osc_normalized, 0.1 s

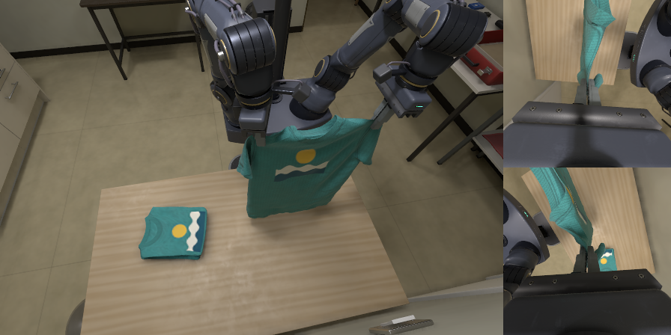R 461 -172 521, 5 13 -99, 94 -34 0, 2. L 459 112 521, 0 -14 -99, -100 0 0, 2. Base. Camera 803 -265 969, -51 11 -85, 19 98 1

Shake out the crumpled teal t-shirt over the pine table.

[-0.064, 0.003, -0.003, 0.000, 0.000, 0.000, 1.00, -0.061, 0.001, -0.003, 0.000, 0.000, 0.000, 1.00, 0.000, 0.000, 0.000]
